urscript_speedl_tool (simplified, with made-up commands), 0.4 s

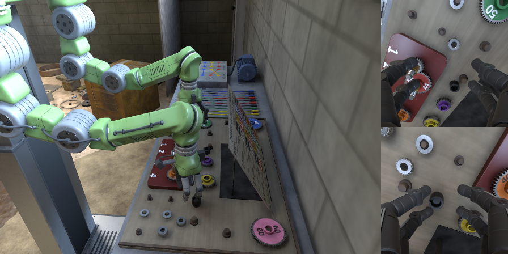R -27 587 583, 0 100 0, -31 0 95, 37, tips 18 -26 147, 18 26 146, -18 26 146, -18 -26 146. L -18 541 913, 0 100 -1, 94 1 35, 76, tips 18 46 146, 18 -46 147, -18 -46 146, -18 46 146. Base. Camera 656, -2 53 85, 100 4 0

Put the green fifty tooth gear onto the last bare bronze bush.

right: speedl(in_tool([0.000, 0.000, 0.000, 0.00, 0.00, 0.00]), a=5)
right: rq_move(180)
right: set_thumb([0.000, 0.000, 0.000])
right: set_index([0.000, 0.000, 0.000])
right: set_middle([0.000, 0.000, 0.000])
right: set_ring([0.000, 0.000, 0.000])
left: speedl(in_tool([0.160, 0.153, 0.014, 0.00, 0.00, -0.06]), a=5)
left: rq_move(100)
left: set_thumb([0.000, 0.000, 0.000])
left: set_index([0.000, 0.000, 0.000])
left: set_middle([0.000, 0.000, 0.000])
left: set_ring([0.000, 0.000, 0.000])
set_base([0.000, 0.000, 0.000])
